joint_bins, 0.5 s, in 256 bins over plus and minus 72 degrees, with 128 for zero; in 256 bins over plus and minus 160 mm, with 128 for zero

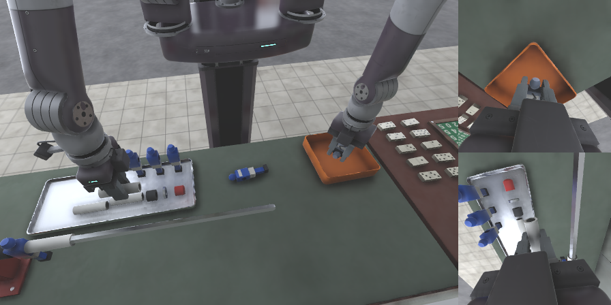R joints 20 29 43 76 0 30 -110, 446 -331 952, 1 -1 -100, 100 0 1, 23. L joints 10 43 33 101 0 3 -60, 377 245 868, 0 0 -100, -77 -64 0, 29. Torso joints 815. Base. Camera 733 -126 1390, -62 9 -78, 16 99 -2

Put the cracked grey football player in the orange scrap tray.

128 128 128 128 128 128 128 46 128 141 130 118 127 123 129 63 128 128 128 128
